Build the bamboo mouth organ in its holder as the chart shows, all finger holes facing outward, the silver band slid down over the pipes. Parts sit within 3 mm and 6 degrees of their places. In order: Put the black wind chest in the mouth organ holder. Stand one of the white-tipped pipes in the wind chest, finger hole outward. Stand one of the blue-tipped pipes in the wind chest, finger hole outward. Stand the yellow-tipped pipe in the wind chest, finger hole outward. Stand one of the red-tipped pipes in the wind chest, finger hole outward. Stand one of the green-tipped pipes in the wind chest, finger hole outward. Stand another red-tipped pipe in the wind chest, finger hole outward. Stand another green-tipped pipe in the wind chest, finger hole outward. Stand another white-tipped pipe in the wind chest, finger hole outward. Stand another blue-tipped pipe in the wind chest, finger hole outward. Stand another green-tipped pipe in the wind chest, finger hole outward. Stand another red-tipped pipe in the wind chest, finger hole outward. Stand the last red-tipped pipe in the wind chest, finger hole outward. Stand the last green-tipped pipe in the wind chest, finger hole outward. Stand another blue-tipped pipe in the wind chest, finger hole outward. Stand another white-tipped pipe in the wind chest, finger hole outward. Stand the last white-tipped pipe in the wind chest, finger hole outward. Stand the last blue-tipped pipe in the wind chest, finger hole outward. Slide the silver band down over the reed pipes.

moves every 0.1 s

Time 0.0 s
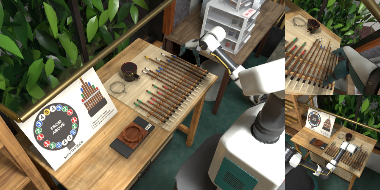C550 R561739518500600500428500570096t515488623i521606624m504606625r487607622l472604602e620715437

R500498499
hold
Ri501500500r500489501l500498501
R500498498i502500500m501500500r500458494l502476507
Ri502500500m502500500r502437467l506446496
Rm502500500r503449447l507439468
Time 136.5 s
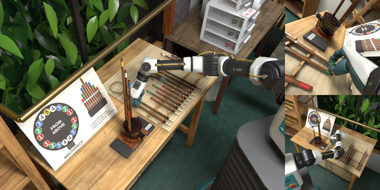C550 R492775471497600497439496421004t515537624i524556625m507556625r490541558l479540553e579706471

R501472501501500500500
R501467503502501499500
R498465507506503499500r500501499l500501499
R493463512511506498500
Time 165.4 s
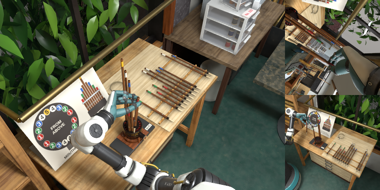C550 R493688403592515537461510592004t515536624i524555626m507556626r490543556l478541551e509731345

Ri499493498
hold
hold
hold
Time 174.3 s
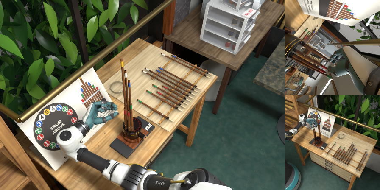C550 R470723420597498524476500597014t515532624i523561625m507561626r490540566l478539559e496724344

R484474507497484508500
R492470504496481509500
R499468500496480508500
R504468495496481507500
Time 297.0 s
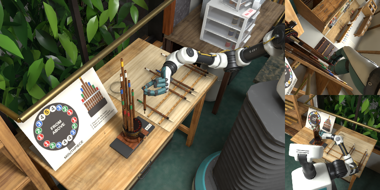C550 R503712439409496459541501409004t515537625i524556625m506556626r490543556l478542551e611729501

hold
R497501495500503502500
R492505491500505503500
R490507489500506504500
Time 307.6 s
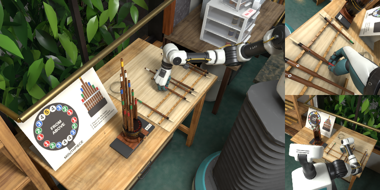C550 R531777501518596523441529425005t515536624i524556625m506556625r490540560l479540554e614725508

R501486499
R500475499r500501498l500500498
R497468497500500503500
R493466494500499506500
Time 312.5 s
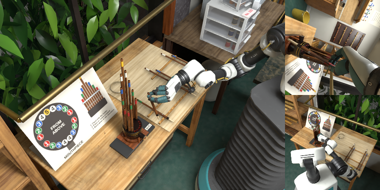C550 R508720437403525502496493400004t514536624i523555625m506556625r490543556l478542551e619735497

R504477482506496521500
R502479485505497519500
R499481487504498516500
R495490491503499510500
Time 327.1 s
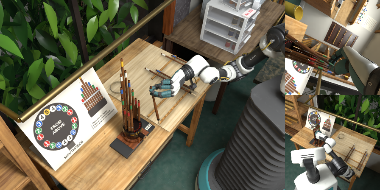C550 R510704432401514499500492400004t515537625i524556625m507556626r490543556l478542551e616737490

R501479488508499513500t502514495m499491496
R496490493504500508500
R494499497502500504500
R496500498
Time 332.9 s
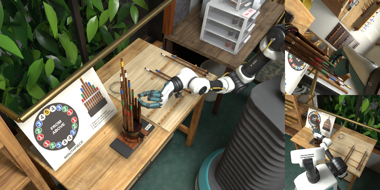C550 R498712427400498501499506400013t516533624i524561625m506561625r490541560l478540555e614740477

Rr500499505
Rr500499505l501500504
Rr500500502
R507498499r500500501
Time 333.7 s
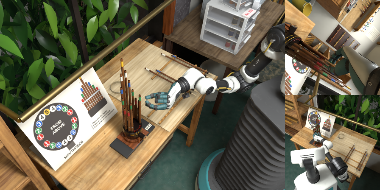C550 R506717428400507500500505400013t515533625i524561625m506561625r490540566l479539559e620741479

R511532512497497481500
R508535518497496478500
R505536522497497478500
R501534526495499478500
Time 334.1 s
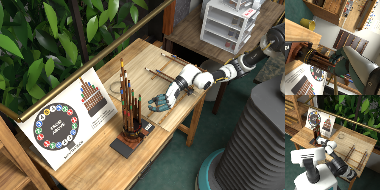C550 R509734436407537495505499400013t515533625i524561625m506561625r490540566l479539559e619735496

R495531529494502478500
R487526529493503479500
R480522527492505479500
R480517521492505480500
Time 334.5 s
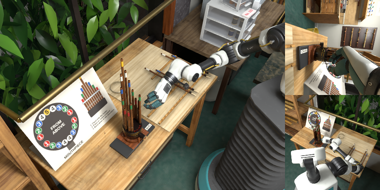C550 R503746448423563494498487401013t515533625i524561625m506561625r490540566l479539559e612724511

R485515514493504479500
R490514510493503479500
R493513510494503479500
R494512515495502479500
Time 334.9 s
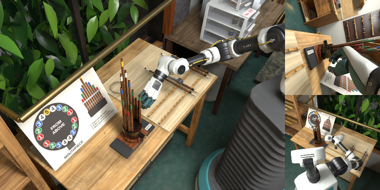C550 R500754453445583490488480403013t515533625i524561625m506561625r490540566l479539559e602720511

R495511522495503478500
R495509530495504478500
R497507536496504478500
R499504540496505480500
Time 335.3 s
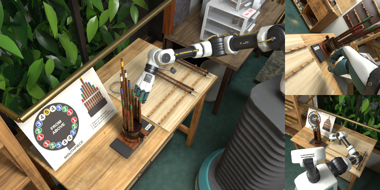C550 R499759467473595485476479405013t515533625i524561625m506561625r490540566l479539559e594713512

R502503540495506482500
R503503535495506485500
R504504526497504489500
R503503515499503493500
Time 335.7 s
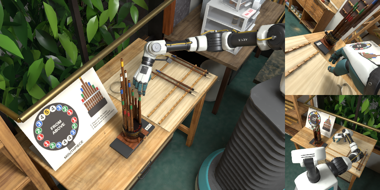C550 R500761480491598481465479409013t515533625i524561625m506561625r490540566l479539559e590708513

R502500506
hold
hold
hold
B499499496
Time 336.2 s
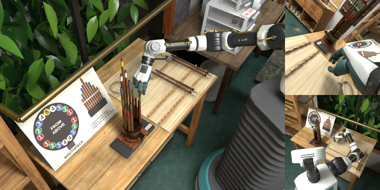C550 R500761481492598481464480409013t515533625i524561625m506561625r490540566l479539559e589707513

B496498483
B493496465
B490494450
B488493441
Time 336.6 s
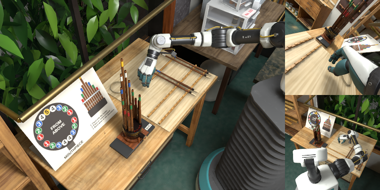C550 R508761498491598482455480413013t515533625i524561625m506561625r490540566l479539559e600707522

B487493439
B488493443
B490494453
B494497470
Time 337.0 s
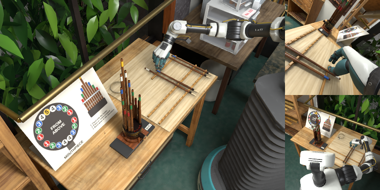C550 R526761528487598484441479422013t515533625i524561625m506561625r490540566l479539559e620707536

B497499487
hold
hold
hold
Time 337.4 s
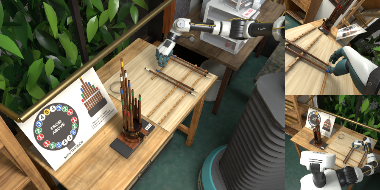C550 R529761531487598484440480423013t515533625i524561625m506561625r490540566l479539559e623708537

hold
hold
hold
hold
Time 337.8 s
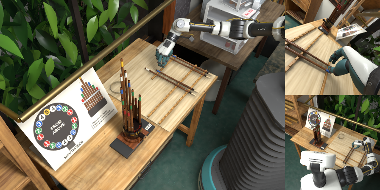C550 R529761531487598484440480423013t515533625i524561625m506561625r490540566l479539559e623708537

R500502500500499500500
R500507501
R500509500500499499500
R500507499
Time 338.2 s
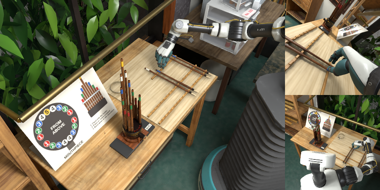C550 R529764531488598484440480422013t515533625i524561625m506561625r490540566l479539559e621709535

R501504498
R501502498
hold
hold
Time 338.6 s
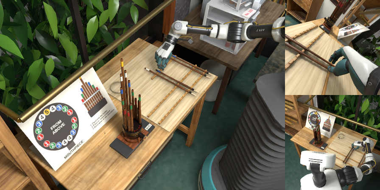C550 R528766531488598484441480422013t515533625i524561625m506561625r490540566l479539559e620710534

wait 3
R502497500
hold
hold
R501498499
hold
R501499499
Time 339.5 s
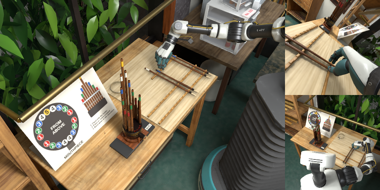C550 R529766531488598484441480422013t515533625i524561625m506561625r490540566l479539559e620709534

R500505498500500501500
R500512497499501502500
R500516497
R500516498
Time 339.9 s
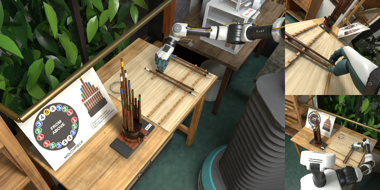C550 R528771531487598483440478423013t515533625i524561625m506561625r490540566l479539559e619711532

R499514498500500501500
R499511498
R500506498
R501502498
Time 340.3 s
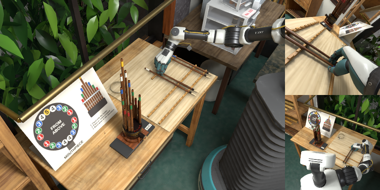C550 R527776530486597483440478423013t515533625i524561625m506561625r490540566l479539559e616713529

hold
hold
hold
Rt500506499i500495500m500495500
hold
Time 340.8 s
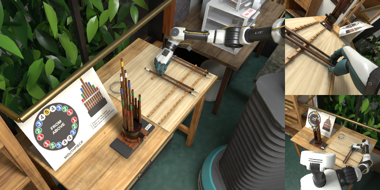C550 R527777530486598483440478423011t515534625i524560625m506560625r490540566l479539559e616713528

Rt500506500i500495500m500495500
Rt500501500i499499500m500499500
Rt501506498i499497499m500497498r500500499
Rt501511496i499495498m499495497r500500497l500500497
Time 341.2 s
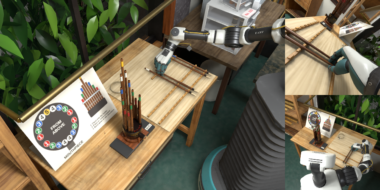C550 R527777530486598483440478423007t515536625i524557626m507557626r490540566l479539559e616713528

R501499499t502514495i499494498m499494497
Rr500500497l501500497
Rt501514495i499493497m500493497r500500497l501501498
Rl501501498
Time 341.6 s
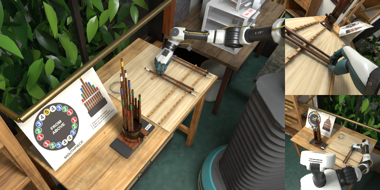C550 R527777530486598483440478423005t515537624i524556625m506557625r490540562l479540556e616713528

Rr500500497l500500498
Ri498494498r500500497l500500498
hold
R502491499r500501497l500501498
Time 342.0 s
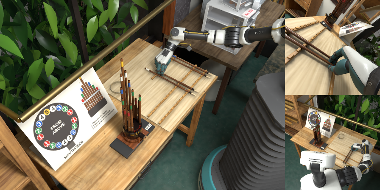C550 R527777530486598483440478423004t515537624i524556625m507556625r490540559l479540553e616713528

R502480499
R502471500501499500500
R503469499503497500500r499501499l500501499
R504470498507494499500
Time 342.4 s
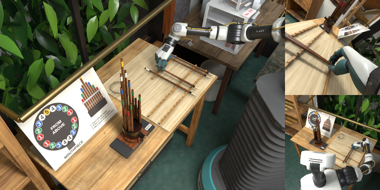C550 R528767530486598485442479421004t515537624i523556625m507556625r490541557l478541552e620710533

R504474497511490499500
R503476496515487499500r500502499
R503479494517486499500
R504480493518486499500
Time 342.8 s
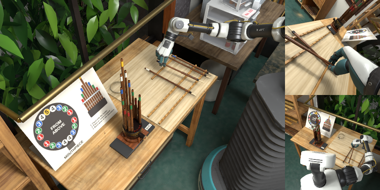C550 R529758530489599503456497410004t515537624i523557625m507556625r490543556l478542551e620709534

R506482493517488499500
R507484493515491500500
R506488495511494500500
R504492497507496500500
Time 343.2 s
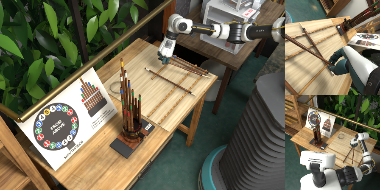C550 R531752528487597522469517407004t515537624i523557625m507556625r490543556l478542551e620710533

hold
hold
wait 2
R501498498
hold
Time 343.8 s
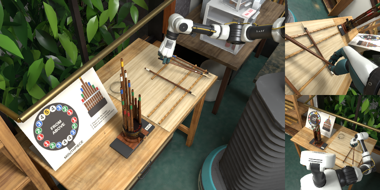C550 R531751528487596524470520406004t515537624i523557625m507556625r490543556l478542551e620711532

R501499498
hold
hold
hold
B500503504
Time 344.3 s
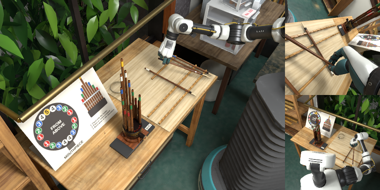C550 R531752528487596524470520406004t515537624i523557625m507556625r490543556l478542551e620711532

B499512515
B497524530
B495535545
B494545557
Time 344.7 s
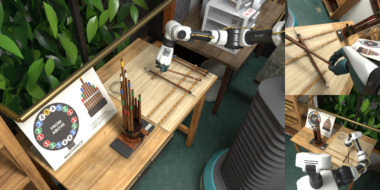C550 R526752508485596523478519404004t515537624i523557625m507556625r490543556l478542551e615711519

B493552566
B492554569
B492553568
B492551564
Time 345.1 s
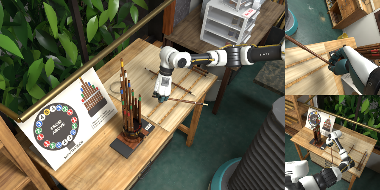C550 R522751456481596520498520402004t515537624i523557625m507556625r490543556l478542551e606711486

B494543555
B496533543
B497522529
hold
